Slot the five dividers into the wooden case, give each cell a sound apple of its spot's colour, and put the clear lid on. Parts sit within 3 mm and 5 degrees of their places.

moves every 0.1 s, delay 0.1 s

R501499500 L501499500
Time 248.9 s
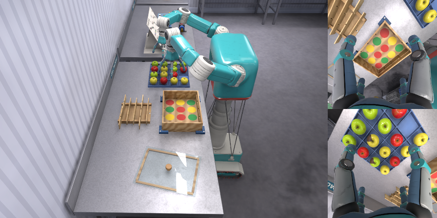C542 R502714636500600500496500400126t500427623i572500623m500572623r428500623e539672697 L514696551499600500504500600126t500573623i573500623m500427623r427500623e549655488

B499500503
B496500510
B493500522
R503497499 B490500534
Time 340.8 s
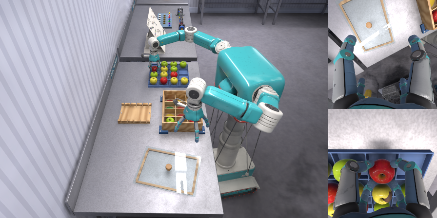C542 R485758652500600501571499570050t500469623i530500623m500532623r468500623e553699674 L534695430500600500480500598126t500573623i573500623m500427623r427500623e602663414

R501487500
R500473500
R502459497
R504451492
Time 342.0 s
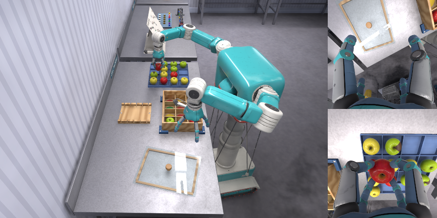C542 R495734617499600503571499570048t500470623i530500623m500531623r469500623e545691665 L534695430500600499480500598126t500573623i573500623m500427623r427500623e602663414

R516499447
R516499448501500501500
R516498448
R516498447
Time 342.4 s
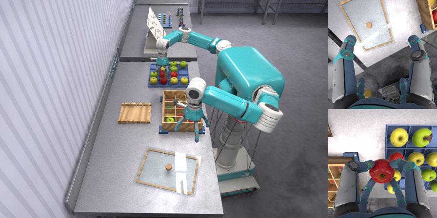C542 R501734597497600504571500570048t500470623i530500623m500531623r469500623e538692657 L534695430500600499480500598126t500573623i573500623m500427623r427500623e602663414

R516498447
R516499448500500501500e483490460
R516502448e486488458
R515506451501500501500
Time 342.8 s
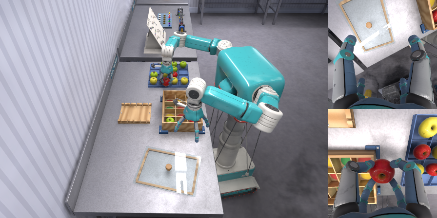C542 R508734574496600505571500570048t500470623i530500623m500531623r469500623e530691640 L534695430500600499480501598126t500573623i573500623m500427623r427500623e602663414

R511517465
R506524481
R503517493
R502505499499500500500
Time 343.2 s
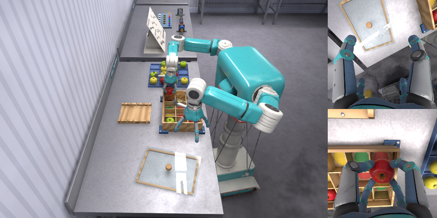C542 R512741558495600506571499570048t500470623i530500623m500531623r469500623e526693626 L534695430500600500480500598126t500573623i573500623m500427623r427500623e602663414

hold
hold
hold
hold
